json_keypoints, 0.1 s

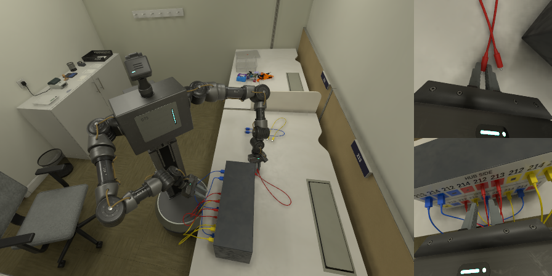R 438 45 194, 48 54 -69, 74 -67 -1, 26. L 386 477 14, 23 -8 -97, -33 -94 0, 11. Base. Camera 925 -137 1127, -63 31 -71, 52 85 -9
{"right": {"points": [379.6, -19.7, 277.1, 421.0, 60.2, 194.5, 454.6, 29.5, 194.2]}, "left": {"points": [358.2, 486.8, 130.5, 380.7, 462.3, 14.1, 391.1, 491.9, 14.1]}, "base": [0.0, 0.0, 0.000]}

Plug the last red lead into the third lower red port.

{"right": {"points": [379.7, -19.7, 276.9, 421.1, 60.2, 194.3, 454.7, 29.5, 194.0]}, "left": {"points": [357.9, 486.1, 132.2, 382.3, 466.7, 15.9, 389.0, 485.9, 15.9]}}
